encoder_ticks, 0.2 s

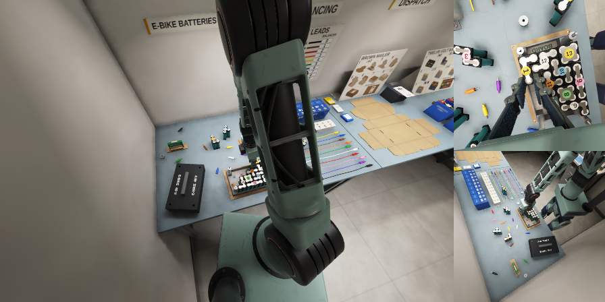R joints -37 35 -22 131 8 16 79, 385 55 85, 6 -16 -98, -93 -36 0, 19. Torso joints 448. Base. Camera -9 142 752, 56 6 -83, 10 -99 0
1632,2444,1798,3542,2142,2225,2948,19,448,0,0,2048

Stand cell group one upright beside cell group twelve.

1636,2455,1803,3541,2146,2214,2947,9,448,0,0,2048
